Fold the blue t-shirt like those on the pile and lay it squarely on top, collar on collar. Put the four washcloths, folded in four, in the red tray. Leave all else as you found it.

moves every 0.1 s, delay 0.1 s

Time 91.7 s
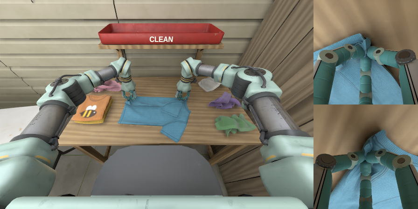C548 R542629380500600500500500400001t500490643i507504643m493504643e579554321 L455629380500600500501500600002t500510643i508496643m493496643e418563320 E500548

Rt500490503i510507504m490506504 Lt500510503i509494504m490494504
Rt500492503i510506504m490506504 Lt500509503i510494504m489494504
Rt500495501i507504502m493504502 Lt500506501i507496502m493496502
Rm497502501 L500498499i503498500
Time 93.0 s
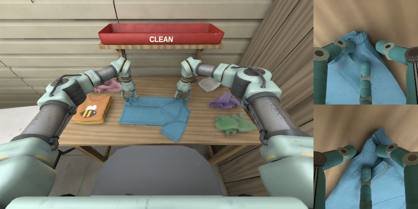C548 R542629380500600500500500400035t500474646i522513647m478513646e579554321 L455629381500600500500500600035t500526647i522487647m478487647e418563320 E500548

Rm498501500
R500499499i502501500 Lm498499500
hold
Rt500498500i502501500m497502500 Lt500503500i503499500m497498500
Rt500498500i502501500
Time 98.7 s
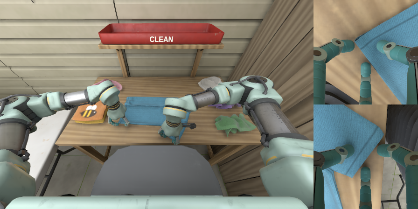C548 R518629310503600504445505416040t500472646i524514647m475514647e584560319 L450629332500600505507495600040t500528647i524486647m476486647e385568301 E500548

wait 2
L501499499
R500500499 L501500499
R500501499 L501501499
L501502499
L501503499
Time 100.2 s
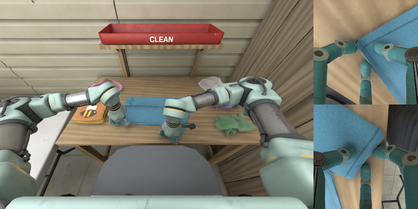C548 R518631311503600504445505416024t500478645i516510644m484509644e584561319 L450631333500600505507495600024t500521644i517490644m483490644e386569301 E500548

R502500502t500517491i482489487m519489487 L501499502t500480489i477513483m523513483
R503501502t500513494i486492491m514492491 L501500502t500486493i482509488m519510487
R503502502t500511496i488493493m512494493 L501501502t500488495i484508491m517509490
R503502502t500513493i485491490m515492490 L501502502t500486493i482509488m520511487
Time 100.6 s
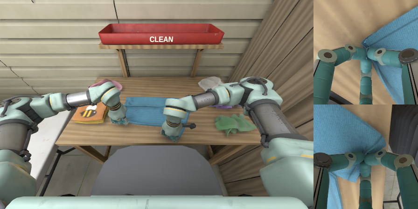C548 R518631311503600504445505416000t500488641i505503639m495502639e585561319 L450631334500600505507495600001t500510641i507497639m492496640e386569301 E500548

R502502502t500513494i486492492m514492492 L500503503t500486493i483509489m518510489
R502503502 L500503503
R502502502t500512494i487492492m513493492 L500503503t500487493i484508490m516509490
R503502502t500517491i481488486m519489486 L500502503t500483490i479511485m521512484
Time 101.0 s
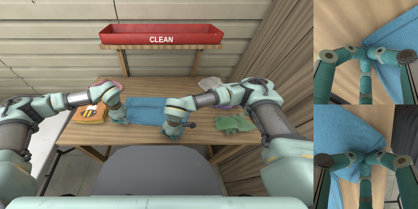C548 R519631313503600504445505416000t500489643i505504641m495503641e585562319 L450632335500600505507495600001t500510642i507497641m493496641e386569302 E500548

R503502503 L500502504t500482489i478512483m523513483
R503502503t500523485i475484477m526484477 L500502504t500478485i474515477m527516476
R503501502t500524483i473483474m528483474 L501502503t500477484i472516475m528517475
R503501502t500524483i472482473m528483473 L501502503m529517474
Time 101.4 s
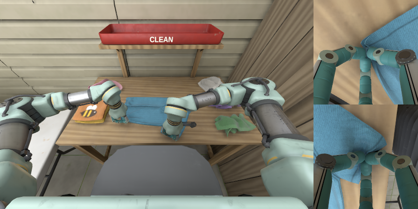C548 R519631314503600504445505416000t500490643i505504641m495504642e586561319 L450631336500600505507495600001t500509642i507496641m493495641e387569303 E500548

R503501502 L500501503
R503501502 L500501503
R503501503 L500501503i472516474
Lt500476483
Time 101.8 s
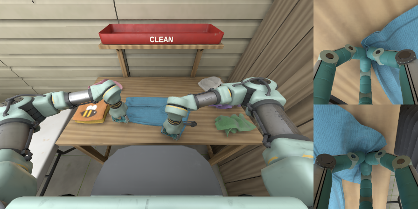C548 R520631314503600504445505416000t500490643i505504642m495504642e587561319 L450631337500600505507495600001t500509642i507496641m493496641e387569303 E500548

L500502501
R501502500
L500501500
R501501500
L500502500
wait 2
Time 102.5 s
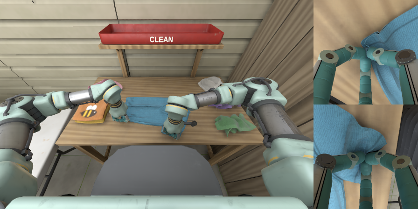C548 R520631315503600504445505416000t500490643i505504641m495504642e587561319 L450631338500600505507495600000t500509642i507496641m493495641e387569303 E500548

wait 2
R501500500 L500501500
R501498500 L500499500
R501494501 L500497500
R501491502 L500494501
R501487503 L500491501
R501484503 L501488501
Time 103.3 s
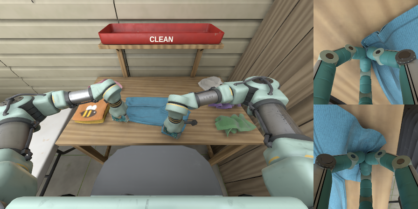C548 R520630315503600504445505416000t500490643i505504642m495503642e587560318 L450631338500600505507495600000t500509643i506496641m493496642e387569303 E500548

R501484503 L501488500
R501485503 L501489500
R501489502 L500491500
R501491501 L500493501
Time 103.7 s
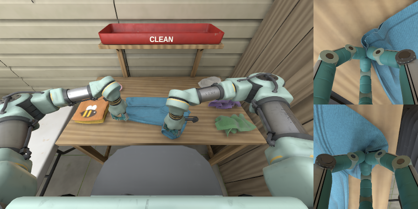C548 R521625316503600504445505416000t500490643i505504642m495503642e588557318 L450627338500600505507495600000t500509643i506496641m493496642e387567303 E500548

L500495500
hold
hold
hold
hold
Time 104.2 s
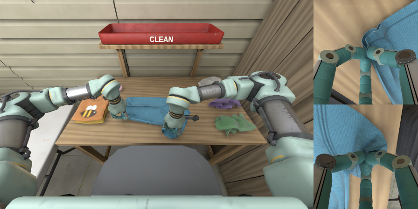C548 R521624317503600504445505416000t500490643i505504642m495503642e588555318 L450626338500600505507495600000t500509643i506496641m493496642e387566303 E500548

hold
R500495501500499500500 L501497500
R500491502500497500500 L501495500
R500485505499495501500 L501493501499499500500
R500481507499493501500 L501491501498499500500
R500477511498491502500 L501489502497499500500
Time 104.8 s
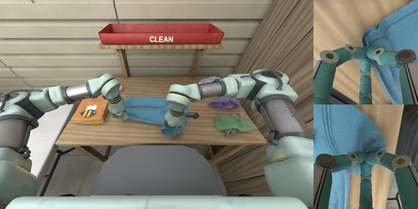C548 R521621318503600503448504415000t500490643i505504642m495503642e588554318 L450625339500600504507496600000t500509643i506496641m493496642e388565304 E500548

R500476514498489502500 L501488503497499500500
R500476516498488502500 L501489504497499500500
R501478518498488501500 L501490504
R501481520499487501500 L501492505498499500500
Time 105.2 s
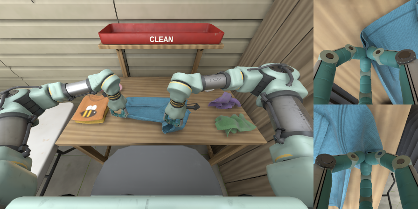C548 R520614322500600501459501409000t500490643i505504642m495503642e590548318 L450622340500600501506499600000t500509643i506496641m493496642e389563305 E500548

R500482522499486500500 L500492505498499500500
R500484525500485500500 L500493506498499500500
R500485527500485500500 L500493507498499500500
R500487528500485500500 L500495508498499500500
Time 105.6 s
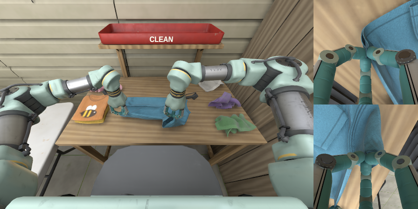C548 R520608330500600500473500404000t500490643i505504642m495503642e589543317 L450620342500600499505501600000t500509643i506496641m493496642e390562306 E500548

R500489529501485500500 L501495508498499500500
R499491529501485500500 L501496508498500500500
R499494529501485500500 L501497508497499500500
R499497529500485500500 L500498509
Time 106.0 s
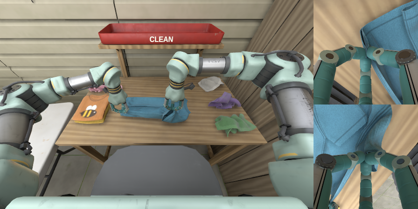C548 R520605340500600500490500401000t500490643i505504642m495503642e587539318 L450619345500600496504504600000t500509643i506496641m493496642e391560307 E500548

R500501529500486500500 L500499510497499500500
R500504529500486500500 L500500511
R500507528501487500500 L501502511497499500500
R499510528501486500500 L501503511497499500500
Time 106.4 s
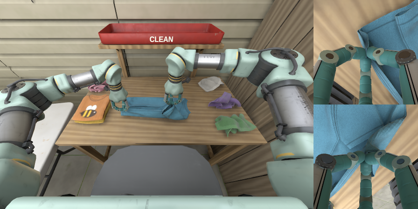C548 R520606349500600500506500400000t500490643i505504641m495503642e584538319 L450619348500600493503507600000t500509643i506496641m493496642e394560309 E500548

R499512527501486500500 L500503511497499501500
R500513526500486500500 L500503511497500501500
R500513525500487500500 L500504510497500500500
R499514524501487500500 L501504509497499500500
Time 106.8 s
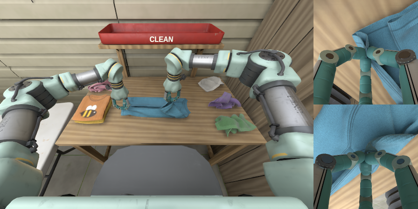C548 R520610358500600500521500402000t500490643i505504641m495503642e579540320 L450620352500599489502511599000t500509643i506496641m493496642e397560311 E500548

R499516522501488500500 L501505508
R499519520501488500500 L501506508498499500500
R500520519501488500500 L501506507498499500500
R500520517500489500500 L501506507497499500500
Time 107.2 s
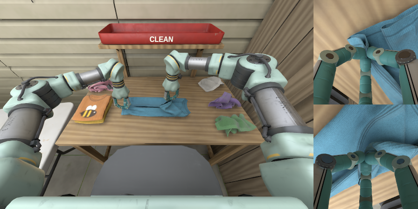C548 R519616366500600500535500406000t500490643i505504641m495503642e574543322 L450623355500599486501514599000t500509643i506496641m493496642e400560313 E500548

R500519514500490500500 L501506505
R500516511500492501500 L501505504498499501500
R500512507501494501500 L501504502
R500507503
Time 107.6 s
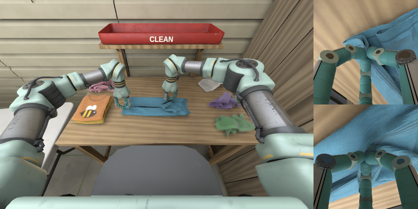C548 R519622371500600500545500411000t500490643i505504641m495503642e570548323 L451625357500599483500517599000t500509643i506496641m493496642e403561314 E500548

L501500500500500500500
hold
R501499499
hold
R501499499
hold
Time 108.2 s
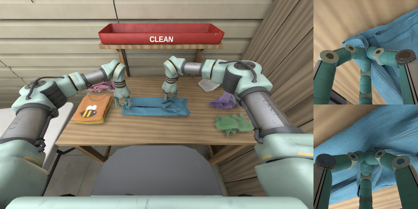C548 R519623372499600501547501412000t500490643i505504641m495503642e570549323 L451625357500599483500517599000t500509643i506496641m493496642e404561314 E500548

hold
R500499498 L500499498
R500499497 L500499497
R500500496 L500500496499500500500
R501501495499500499500 L500500495
R501502494 L500500494498500500500
R501502493 L500501493
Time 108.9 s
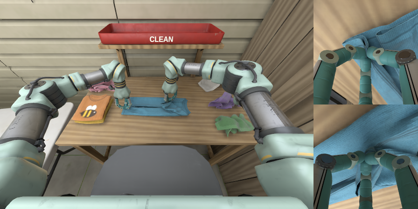C548 R519624371500600500547501411000t500490643i505504641m495503642e570550323 L451626356500598482500518598000t500509643i506496641m493496642e403562314 E500548

R501502492 L500501493498500500500
R501502492 L500502493
R501503492 L501501493
R501502493 L501501494499500500500
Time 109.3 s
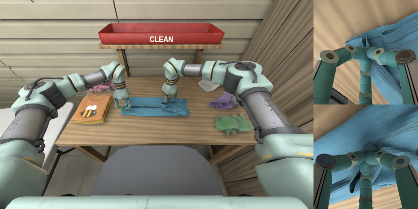C548 R519625369500600500547500411000t500490643i505504641m495503642e571550323 L450627354500598480500520598000t500509643i506496641m493496642e402562314 E500548

R501502494 L501500495499500500500
L500500496
R500500497
R500499498
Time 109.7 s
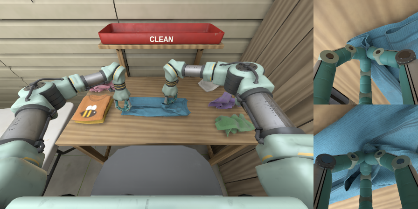C548 R519626367500600500546500411000t500490643i505504641m495503642e572550323 L450627353500598480500520598000t500509643i506496641m493496642e402563314 E500548

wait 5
R501499500 L500499500
R501498501 L501499501
R501498503 L501499504
R501498505 L501499506501500500500
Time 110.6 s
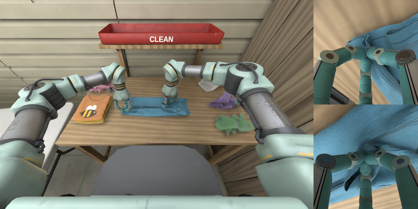C548 R519626368500600500547500411000t500490643i505503641m495503642e572550323 L450627353500598479500521598000t500509643i506496641m493496642e402563314 E500548

R501498507 L501499508
R501499508 L501499508502501500500
R501499508 L500499508
R501498508 L500499508502500500500
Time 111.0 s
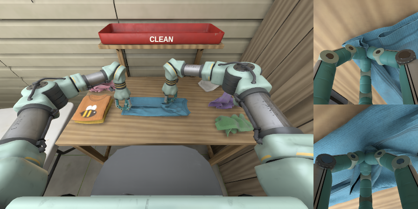C548 R519626370500600500547499411000t500490643i505503641m495503642e570551323 L451628356500598480501520598000t500509643i506496641m493496642e404562314 E500548

R501498506 L500499506
R501498504 L501499505502500501500
hold
hold
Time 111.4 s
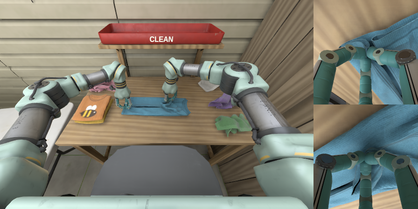C548 R519626372500600500547499411000t500490643i505503641m495503642e568551324 L450628358500598482501518598000t500509643i506496641m493496642e405562315 E500548

L500498499500500500500
hold
hold
hold
Rt500525482
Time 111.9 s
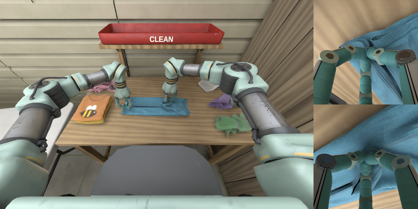C548 R519626373500600500547499411000t500490643i505503641m495503642e568551324 L450628359500598482501518598000t500509643i506496641m493496642e405562315 E500548

L501498500
R501498500t500524483i473484474
Rt500523484i474485476m527484475 L501498501
R501498501t500521487i476486480m524486479 L501498501t500477484i473515476m528516475
Rt500518489i480488484m521488483 Lt500479487i476514480m525515479
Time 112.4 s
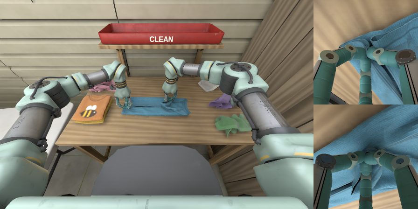C548 R519626373500600500547500411000t500490643i505503641m495503642e568551324 L450628359500598482501518598000t500509643i506496641m493496642e405562315 E500548

R501498501t500516490i481489486m519489485 L501498501t500482489i479512484m522513483
Rt500511494i487493491m513492491 Lt500487492i484509489m517510488
Rt500501500i500501500m500499500 L500497501t500488494i486508491m515509491
R500498500t500492503i510508505m491504504 Lt500493496i491505495m510506494
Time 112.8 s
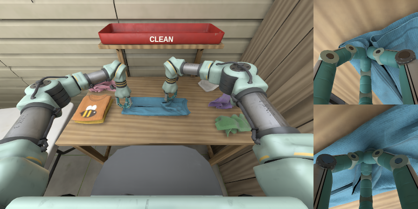C548 R520626374500600500547499411000t500490643i505500641m495504642e567551324 L451627360500598482501518598001t500510643i506497642m493496642e406562316 E500548

Rt500490503i513510505m488506504 L500497501t500502501i502499502m499499501
R500498500t500490502m489506503 Lt500509502i510494504m491495503
R501498500 L501498501t500510502i511493504m489493504
R501498500t500497501i504503501m496502501 Lt500510502i512493503m488493503
